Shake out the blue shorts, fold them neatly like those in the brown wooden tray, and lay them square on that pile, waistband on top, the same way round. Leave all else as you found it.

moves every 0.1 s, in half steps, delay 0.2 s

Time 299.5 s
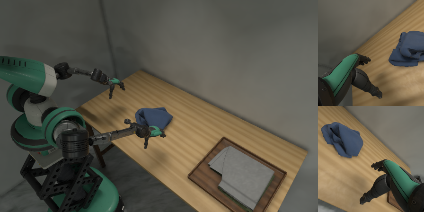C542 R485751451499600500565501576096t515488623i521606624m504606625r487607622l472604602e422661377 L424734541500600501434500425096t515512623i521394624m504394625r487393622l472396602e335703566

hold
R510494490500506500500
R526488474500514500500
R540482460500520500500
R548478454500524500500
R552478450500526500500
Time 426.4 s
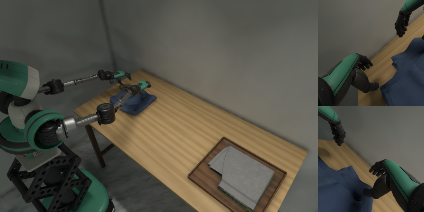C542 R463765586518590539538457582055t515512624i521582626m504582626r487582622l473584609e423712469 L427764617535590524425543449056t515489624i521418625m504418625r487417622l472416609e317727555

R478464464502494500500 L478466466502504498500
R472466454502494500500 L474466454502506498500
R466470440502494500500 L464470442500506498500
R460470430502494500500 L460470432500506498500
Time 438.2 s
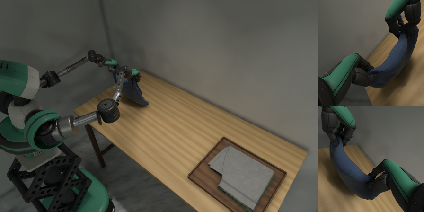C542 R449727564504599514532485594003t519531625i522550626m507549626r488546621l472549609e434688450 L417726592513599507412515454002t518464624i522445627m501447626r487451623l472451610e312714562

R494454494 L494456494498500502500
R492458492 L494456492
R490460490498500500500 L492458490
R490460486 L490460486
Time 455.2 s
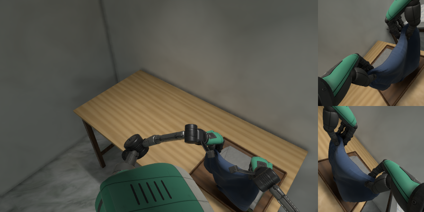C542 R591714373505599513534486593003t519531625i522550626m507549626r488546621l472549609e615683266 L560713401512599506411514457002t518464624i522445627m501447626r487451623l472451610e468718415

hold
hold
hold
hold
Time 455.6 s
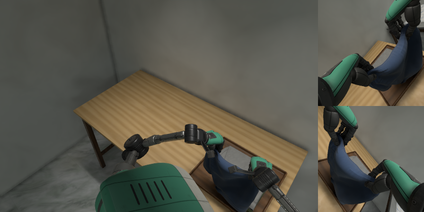C542 R591714373505599513534486593003t519531625i522550626m507549626r488546621l472549609e615683266 L560713401512599506411514457002t518463624i522445627m501447626r487451623l472451610e468718415

hold
hold
hold
hold
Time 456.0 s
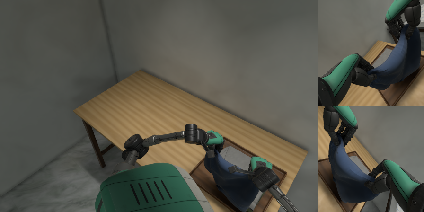C542 R591714373505599513534486593003t519531625i522550626m507549626r488546621l472549609e615683266 L560713401512599506411514457002t518463624i522445627m501447626r487451623l472451610e468718415

hold
hold
hold
hold
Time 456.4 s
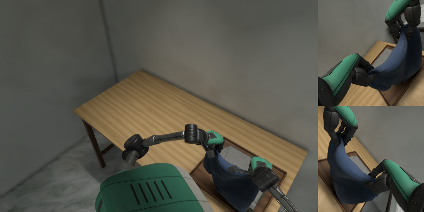C542 R591714373505599513534486593003t519531625i522550626m507549626r488546621l472549609e615683266 L560713401512599506411514457002t518463624i522445627m501447626r487451623l472451610e468718415

hold
hold
hold
hold
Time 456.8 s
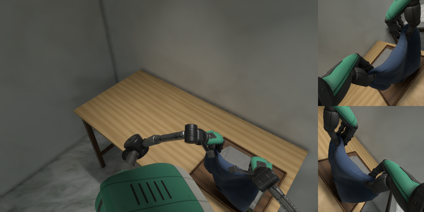C542 R591714373505599513534486593003t519531625i522550626m507549626r488546621l472549609e615683266 L560713401512599506411514457002t518463624i522445627m501447626r487451623l472451610e468718415

hold
hold
R504510504 L502510504
R506520508 L506520508
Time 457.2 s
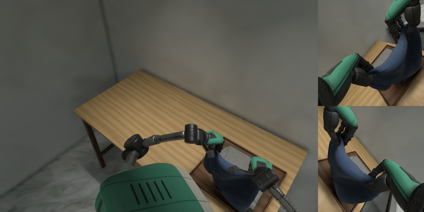C542 R591714373505599513534486593003t519531625i522550626m507549626r488546621l472549609e615683266 L560713401512599506411514457002t518463624i522445627m501447626r487451623l472451610e468718415

R510528510e500504502 L510528510
R510528510 L510528512
R512526512 L510530512
R510530514 L510530514
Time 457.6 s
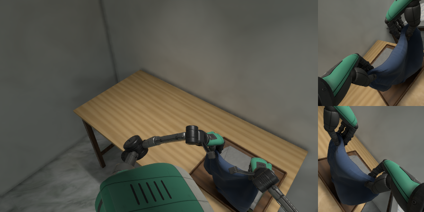C542 R592718374505599513534486593003t519531625i522550626m507549626r488546621l472549609e615684266 L561717402512599506411514457002t518463624i522445627m501447626r487451623l472451610e467720415

R512528516 L512530516
R514532516 L512530516
R514532516 L514532516
R514534516 L514534516
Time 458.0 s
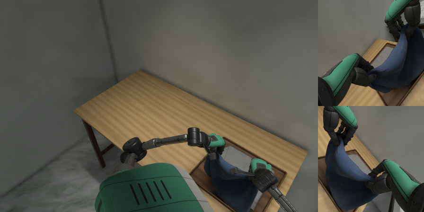C542 R595725378505599513534486593003t519531625i522550626m507549626r488546621l472549609e615686268 L564724406512599506411514457002t518463624i522445627m501447626r487451623l472451610e466723414

R516534518 L516536518
R520536520 L518536520
R520534522 L520536522
R520534522e500504518 L520536522
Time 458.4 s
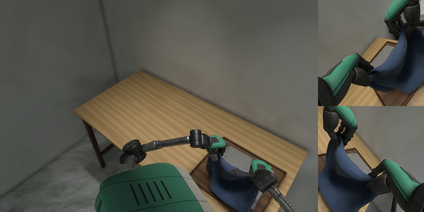C542 R599733381505599513534486593003t519531625i522550626m507549626r488546621l472549609e616689271 L567731409512599506411514457002t518463624i522445627m501447626r487451623l472451610e465726413

R520532524 L520534524
R522532524500500500500 L520532526
R524532526 L522532526500500500500
R526534526 L524534526
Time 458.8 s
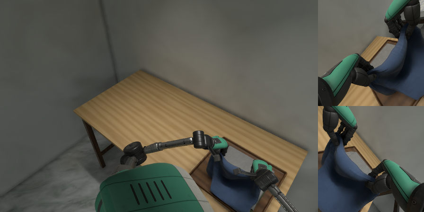C542 R602739386505599513534486593003t519531625i522550626m507549626r488546620l472549609e616690274 L571738414512599506411514457002t518463624i522445627m501447626r487451623l472451610e466727412

R526532528500500500500 L526534528
R526532528 L526532528
R526530528 L526530528500500500500
R524530528498500500500 L524530528i496526488e518498500
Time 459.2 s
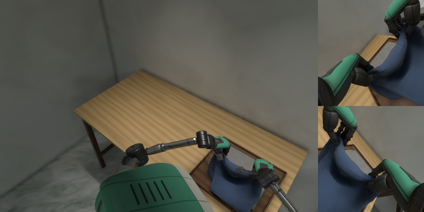C542 R608746391505599512534487593003t519531625i522550626m507549626r488546620l472549609e616693278 L576745419512599506411513457002t518463624i522445627m501447626r487451623l472451610e468729411

R524526528 L524528528
R524524530 L524524528500500500500
R526522528 L524522528m503512494
R526522526500500500500e494504528 L524522526500500502500
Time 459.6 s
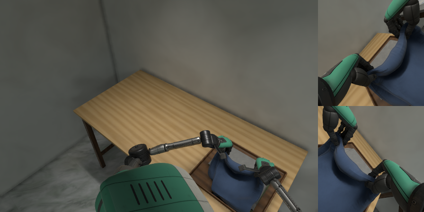C542 R613752397504599511534488593003t519531625i522550626m507549626r488546620l472549609e616695284 L581751425511599505411513457002t518464624i522446627m502447626r487451623l472451610e472730410

R524522526 L524522526
R522520526498500500500 L522520526t502463481
R522522526 L522522526500498500500
R524518526 L522520526500498502500
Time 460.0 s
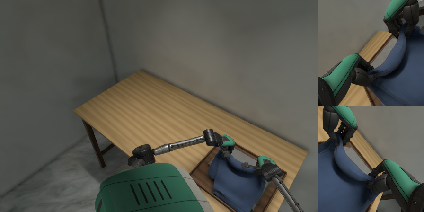C542 R618757403504599510534489594003t519531625i522550626m507549626r488546620l472549609e614697291 L587756431510599505411511457002t518464624i522446627m501448626r487451623l472451610e478729409

R524518526500500500500 L522518526500500502500
R524516526 L522516526
R522516526498500500500 L522516526500500500500
R522514526 L522516526
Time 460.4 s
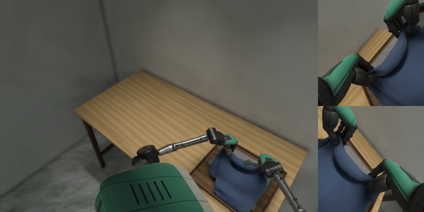C542 R622761407504599509534490594003t519531625i522550626m507549626r488546620l472549609e613699295 L591759436509600504411510456002t518464624i522446627m501448626r487451623l472451610e482729408

R522514524 L524514526500500502500
R522510524500502500500 L520512524500500502500
R514506516 L514506514
R504502506500500500500
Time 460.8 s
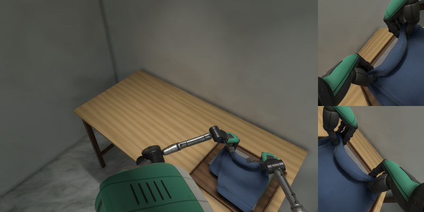C542 R627764413503600508534491594003t519531625i522550626m507549626r488546620l472549609e610702302 L596763441508600504410509457002t518464624i522446627m501448626r487452623l472451610e488727406

hold
hold
hold
hold
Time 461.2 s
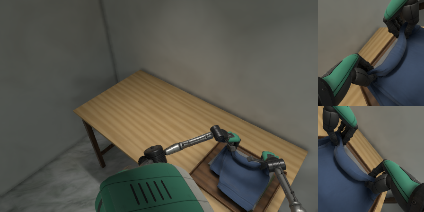C542 R628765414503600508534491594003t519531625i522550626m507549626r488546620l472549609e609703304 L597763442508600504410509456002t518464624i522446627m501448626r487452623l472451610e491726405

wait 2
R502500502 L502500502
R506502506 L504504506
R510506512498500500500 L510506510500500502500
R514510516 L514510514498500502500
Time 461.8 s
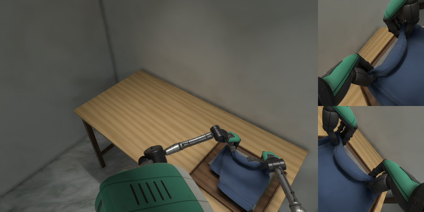C542 R629765415503600508534491594003t519531625i522550626m507549626r488546620l472549609e609703305 L597764443508600504410509456002t518464624i522446627m501448626r487452623l472451610e491726405

R516512518496500502500 L518512518498500502500
R518512518 L516514520500500502500
R516510518 L516510518500500502500
R514512516498500500500 L514510516500500502500
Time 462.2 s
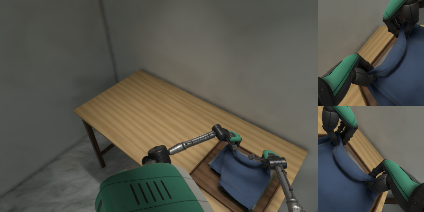C542 R631767417502600506534493594003t519531625i522550626m507549626r488546620l472549609e606705309 L600766446506600503410507456002t518464624i522446627m501448626r487452623l472451610e496724403

R512508514 L512506512500500502500
R508506508 L506506508
R504502504 L504502504
hold
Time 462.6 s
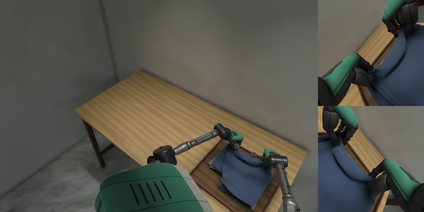C542 R634769421502600505534495594003t519531625i522550626m507549626r488546620l472549609e602707315 L603768449505600502410505456002t519464624i522446627m501448626r487452623l472451610e503720400

L500500500
hold
hold
hold
hold
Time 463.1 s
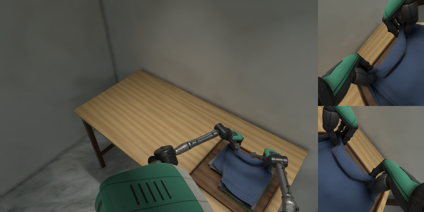C542 R634769421502600505534494594003t519531625i522550626m507549626r488546620l472549609e602707316 L603768449505600503410506456002t519464624i522446627m501448626r487452623l472451610e503720400

R502500500 L500500502
hold
R500500502
hold
L500500500
hold
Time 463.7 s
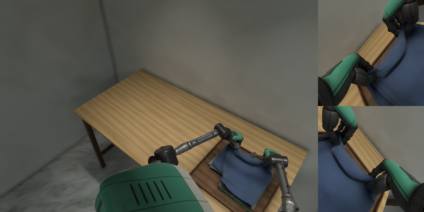C542 R634769421502600505534494594003t519531625i522550626m507549626r488546620l472549609e601707316 L603768449505600503410506456002t519464624i522446627m501448626r487452623l472451610e504720399

Rt501540482 Lt502463482
Rt500531488i497486494m497494496r500505501l499505501 Lt500472488i497517493m503505496r500495500l499494501
R500498500t497506497i499509501m497512500r499521503l497520502 L500498500t497498498i499496499m501489500r499479502l497480502
Rt497483500i500524501m498529500r499532502l499528501 L500498500500500498500t497521501i500479500m501476500r499471501l499472501
R502496500502500500500t498477500i503528499r500524501l502526499 L500496502t497527500i502475498m501473499r500473499l501474499
R502496500t498477500i502524497m500516499r501511499 Lt498526499i501477497r502486498
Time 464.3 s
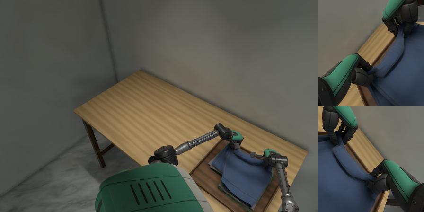C542 R634769421502600505534494594005t517534624i518554626m504553626r487553622l470556611e601707316 L603768449505600503410506456004t518463624i519443627m503444626r486445623l470444611e504720399

R502496502502500498500t499490499i500511498m500509499r501508499l502508498 L502496502502500498500t499511499i500489498r502493498l502492498
R502496504506500498500t500498500i500503500r500506499 L504496502504500496500t500503500i500497500m500498500r501498499
R504494506510500496500i500499501m500503500 L504494506504500492500t500499501
R508494506512500496500e508496492 L506494508504500488500
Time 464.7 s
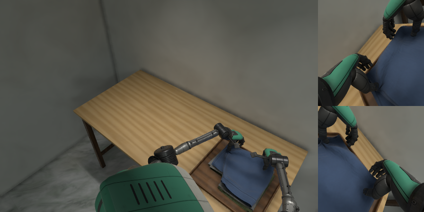C542 R635769421502600506534493594055t515511624i521583625m504579625r488578622l472582610e602707316 L603768450506600503410507456057t515490624i521417624m504418625r488419622l472418610e503720400

R512494510512500496500i500499500 L508494512506500488500i500501500
R512492514512500496500 L512494514506500488500
R512494514512500496500 L512494516506500488500
R512494514512500494500 L512492516506500488500
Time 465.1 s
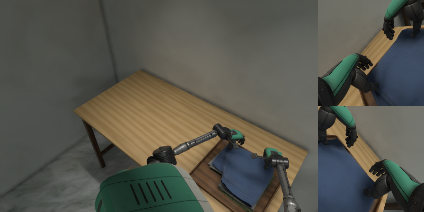C542 R637768424505599515534484593055t515511624i521582626m504582625r487582622l472584609e602707315 L605766452514599507411515457056t515489625i521418625m504418625r488418622l472416609e502721400

R512494514512500494500 L512492516506500488500
R512492514514500496500 L512492514506500488500
R514490514514500496500 L510492514506500488500
R512490510512500496500 L508490512508500488500
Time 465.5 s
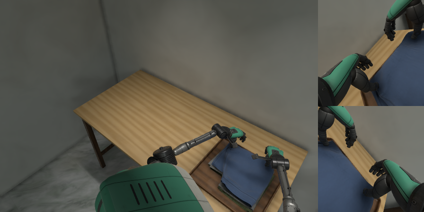C542 R639767426508597521533477592055t515512625i521582625m504582625r487582622l472584609e602708315 L608765455521597510413523457056t515489625i521418625m504418625r488418622l472416609e502721400

R506488508512500496500 L506486508506500488500
R504478502510500496500 L502480504504500490500
R500468500 L500470502
R496454496 L498456498
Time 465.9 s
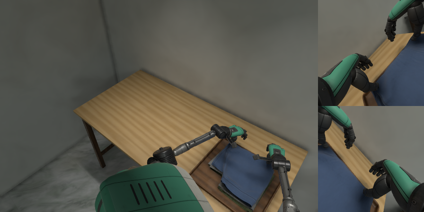C542 R642764429511594531532467589055t515512625i521582625m504582625r487582622l472584609e602709314 L610763457530594514415533459056t515489625i521418625m504418625r488418622l472416609e501723400

R494450494 L496446494
R496460494 L496458494
hold
hold
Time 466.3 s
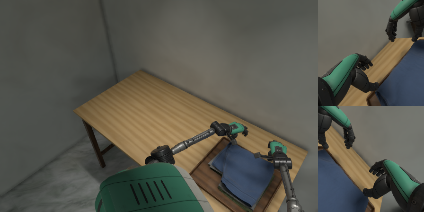C542 R641755429512594532532465588055t515512625i521582625m504582625r487582622l472584609e605705311 L610754457531594515416535459056t515489625i521418625m504418625r488418622l472416609e499722402

hold
hold
hold
hold
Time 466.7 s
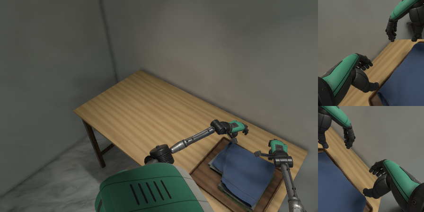C542 R641755428512594532532466588055t515512625i521582625m504582625r487582622l472584609e605705311 L610753457531594515415534459056t515489625i521418625m504418625r488418622l472416609e499722402

R498498500 L500498498
R498498500
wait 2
R490482482496502502500t500496500i500505500m500504500r500504500l500505500e516478480 L484482486498498504500t500505499i500495500m500495500r500495500l500495500e476502516
R478466464494502504500t500490500i500510500m500510500r500510500l501506500 L468466472498498506500t500510499i500489500m500489500r500489500l500490498
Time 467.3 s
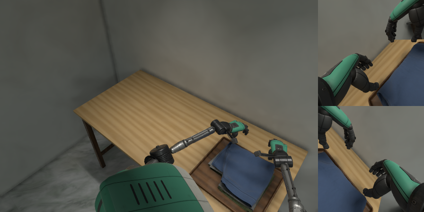C542 R641754428512594532532466588055t515512625i521582625m504582625r487582622l472584609e605705311 L610753457531594515415534459056t515489625i521418625m504418625r488418622l472416609e499722402

R470456450492502504500t500485500i500515500m500515500r500515500l501509498 L456454462496496508500t500515500i500485500m500485500r500485500l500488496
R466456446490500504500t500483499i500513500m500517500r500513499l500512495 L452454458494496510500t501516500i500485500m500483500r500484500l500488495
R466460442488500504500t500485498i500514498m500515499r500511500l499512494 L448458456494496510500t501514499i500489500m500486500r500486500l500490495
R464464438488500504500m500509500r500507500 L444466454494498512500l500493496
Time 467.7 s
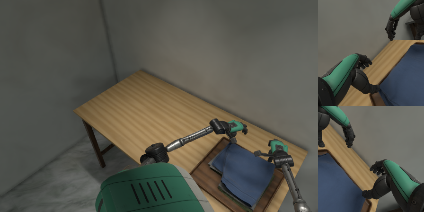C542 R636748421511595528534470589080t515499625i521595626m504594626r487595622l473593608e611699301 L603747451527595514415530457082t515501624i521405625m504405625r488405622l472404607e490723407

R462468434488502504500m500504500r500506500l499506497e518470442 L440472452494498512500i500497499
R460470430488502506500r500504500l499505497e514468442 L436470450492496512500
R460472426488502506500 L432472448492496512500
R460474424486502506500 L430472446492496512500
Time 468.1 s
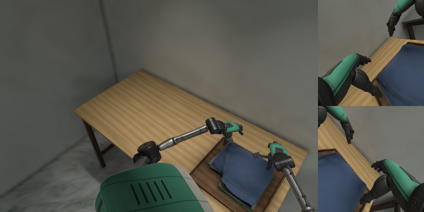C542 R630742410509597522535477591096t515487623i521605624m504606625r487604622l473601604e614694293 L593741443520597511414523454096t516512623i521398625m504394625r488393622l473399604e482724410

R460478422486502506500 L430478446492496512500
R460478422486502506500 L430480448492496512500
R460480422488502506500 L430484448494496512500
R462482424488502504500 L430484450494498512500e456492510
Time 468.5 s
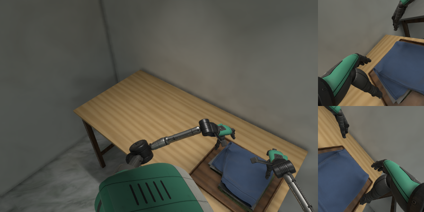C542 R621737393505599513537486592096t515487623i521606624m504606625r487607622l472601604e616690278 L577736431512599507414514450096t516512623i521397625m504394625r488393622l473399604e471724412

R464488426488502504500e498486450 L430488450492498512500
R466492428488502504500 L432490454492496510500
R468494432488502506500 L438492456494496510500
R472498438490500506500 L444496462496498508500
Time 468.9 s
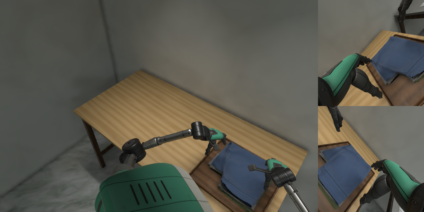C542 R614734380503600506539493592096t515487623i521606624m504606625r487607622l472601604e616689269 L565734422506600503415507448096t516512623i521397625m504394625r488393622l473399604e464723414

R482498462494500502500 L466498476496500506500
L486500492
L498498500
R502500502
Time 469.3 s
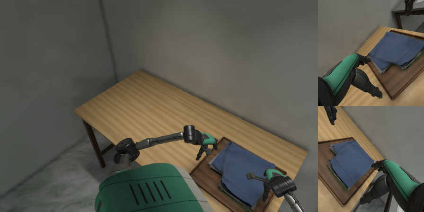C542 R609733368500600501540499592096t515487623i521606624m504606625r487607622l472601604e615688261 L554733415501600501416501446096t516512623i521397625m504394625r488393622l473399604e457723414

hold
hold
hold
hold
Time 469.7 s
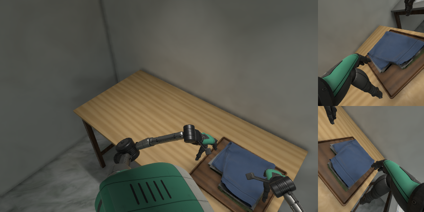C542 R608733368500600500540500592096t515487623i521606624m504606625r487607622l472601604e615688261 L554733415500600500415500447096t516512623i521397625m504394625r488393622l473399604e457723414

hold
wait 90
L494508502504502494500
L490516504508504486500
L484524506510506480500
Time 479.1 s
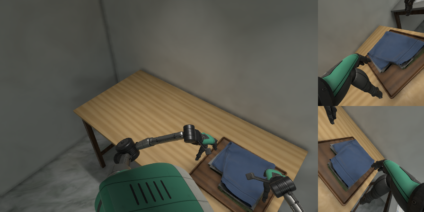C542 R609733368500600500540500592096t515487623i521606624m504606625r487607622l472601604e615688261 L553733415501600501415501447096t516512623i521397625m504394625r488393622l473399604e456723414

L482524506510506478500
L480528506512508478500
L480528506512508476500
L480530506512508476500
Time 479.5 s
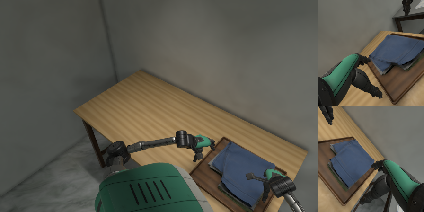C542 R608733368500600500540500592096t515487623i521606624m504606625r487607622l472601604e615688261 L551738416516598507414518451096t516512623i521397625m504394625r488393622l473399604e442725411

L480530508512508474500
L480532508512510474500
L480532508512510474500
L480530506514508474500
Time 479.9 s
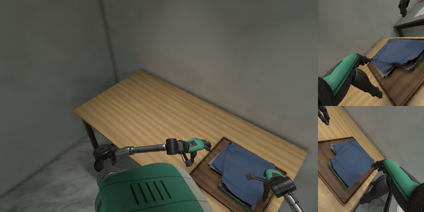C542 R608733368500600500540500592096t515487623i521606624m504606625r487607622l472601604e615688261 L548744418531594513416534458096t516512623i521397625m504394625r488393622l473399604e430724407

L480530506512508476500
L482530506512508476500
L484528506512508478500
L486526504510508480500
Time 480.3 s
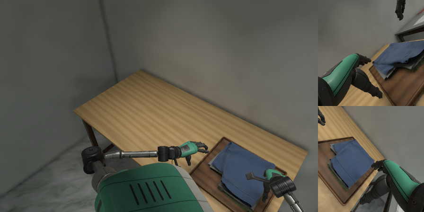C542 R608733368500600500540500592096t515487623i521606624m504606625r487607622l472601604e615688261 L545749420548586519421551467096t516512623i521397625m504394625r488393622l473399604e418720401

L486522504508506482500e482520474
L490516504e488518482
L496508502502502496500
hold
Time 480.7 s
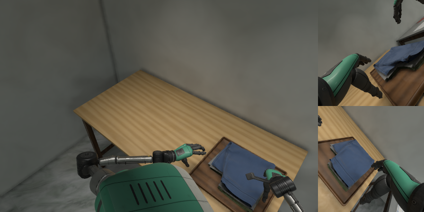C542 R608733368500600500540500592096t515487623i521606624m504606625r487607622l472601604e615689261 L542755421560577521428564474096t516512623i521397625m504394625r488393622l473399604e412723395

hold
hold
hold
hold
